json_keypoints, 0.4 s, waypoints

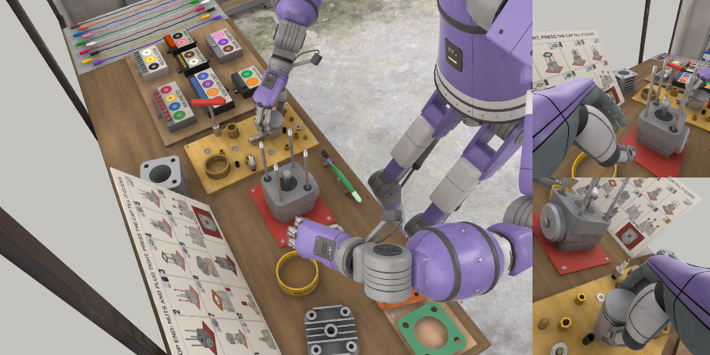R 396 -213 56, 10 6 -99, 87 48 12, 41, tips 14 21 123, 24 77 125, 6 76 125, -10 43 56. L 479 170 154, -29 -55 -78, -78 61 -14, 28, tips 15 -25 125, 21 -69 125, 4 -68 125, -13 -69 122. Base. Camera 678 537 891, -18 -57 -80, -89 43 -11
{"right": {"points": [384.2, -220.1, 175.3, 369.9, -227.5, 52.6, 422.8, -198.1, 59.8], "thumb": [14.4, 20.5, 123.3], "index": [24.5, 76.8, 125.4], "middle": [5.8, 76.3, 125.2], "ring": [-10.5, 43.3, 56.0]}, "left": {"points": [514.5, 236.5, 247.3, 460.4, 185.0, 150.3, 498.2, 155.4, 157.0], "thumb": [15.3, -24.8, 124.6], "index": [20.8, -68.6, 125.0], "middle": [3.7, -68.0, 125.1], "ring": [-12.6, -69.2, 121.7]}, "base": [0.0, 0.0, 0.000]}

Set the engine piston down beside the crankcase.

{"right": {"points": [357.9, -229.2, 171.4, 348.4, -232.8, 49.7, 391.4, -216.9, 54.6], "thumb": [18.4, 50.5, 114.3], "index": [22.0, 57.7, 121.4], "middle": [5.7, 58.6, 119.5], "ring": [-10.4, 41.9, 56.7]}, "left": {"points": [514.3, 236.2, 247.4, 460.1, 184.8, 150.3, 498.1, 155.1, 157.1], "thumb": [14.6, -25.3, 125.0], "index": [20.7, -67.7, 125.0], "middle": [3.7, -68.1, 125.1]}, "base": [-0.2, 0.0, 0.000]}
